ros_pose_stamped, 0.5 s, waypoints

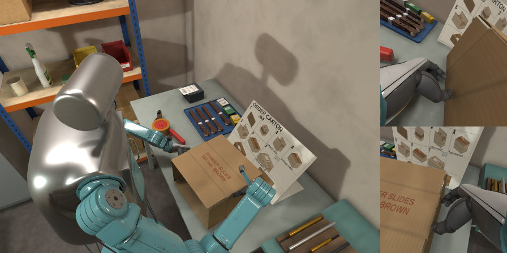R 506 -162 957, -42 41 -81, 90 11 -41, 61, tips 15 9 124, 21 84 125, 4 85 125. L 390 134 826, 30 -85 -44, -79 -48 38, 36, tips 15 -28 123, 21 -76 125, 4 -81 125. Base. Camera 192 -570 1795, 19 69 -70, 96 -29 -2
right_pose: {position: {x: 0.5062, y: -0.1619, z: 0.9574}, orientation: {x: -0.665, y: -0.679, z: 0.000, w: 0.310}}
right_gripper: {position: 0.0606}
right_thumb: {thumb_x: 0.0147, thumb_y: 0.0089, thumb_z: 0.1240}
right_index: {index_x: 0.0213, index_y: 0.0844, index_z: 0.1252}
right_middle: {middle_x: 0.0041, middle_y: 0.0846, middle_z: 0.1248}
left_pose: {position: {x: 0.3902, y: 0.1339, z: 0.8262}, orientation: {x: 0.783, y: -0.325, z: 0.356, w: 0.393}}
left_gripper: {position: 0.0356}
left_thumb: {thumb_x: 0.0150, thumb_y: -0.0279, thumb_z: 0.1226}
left_index: {index_x: 0.0209, index_y: -0.0759, index_z: 0.1255}
left_middle: {middle_x: 0.0041, middle_y: -0.0811, middle_z: 0.1246}
base: {forward: 0.0000, left: 0.0000, turn_left: 0.000}

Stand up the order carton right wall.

right_pose: {position: {x: 0.4867, y: -0.1154, z: 0.9273}, orientation: {x: -0.618, y: -0.602, z: -0.045, w: 0.503}}
right_gripper: {position: 0.0639}
right_thumb: {thumb_x: 0.0148, thumb_y: 0.0078, thumb_z: 0.1241}
right_index: {index_x: 0.0210, index_y: 0.0859, index_z: 0.1251}
right_middle: {middle_x: 0.0041, middle_y: 0.0851, middle_z: 0.1248}
left_pose: {position: {x: 0.3864, y: 0.1454, z: 0.8322}, orientation: {x: 0.698, y: -0.429, z: 0.448, w: 0.358}}
left_gripper: {position: 0.0627}
left_thumb: {thumb_x: 0.0162, thumb_y: -0.0022, thumb_z: 0.1238}
left_index: {index_x: 0.0208, index_y: -0.0807, index_z: 0.1253}
left_middle: {middle_x: 0.0041, middle_y: -0.0809, middle_z: 0.1253}
base: {forward: -0.0001, left: 0.0000, turn_left: 0.000}
